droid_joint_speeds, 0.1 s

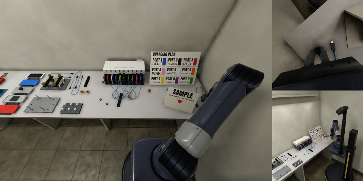R joints 45 64 67 -5 50 158, 432 -395 794, -7 -3 -100, 33 94 -5, 23. Torso joints 523. Base. Head 0 52. Camera 16 152 1542, 61 0 -79, 0 -100 0

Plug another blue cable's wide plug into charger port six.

[-0.02, -0.03, 0.04, -0.08, -0.05, 0.08, 1.00, 0.000, 0.000, 0.000, 0.00, 0.00, 0.00]
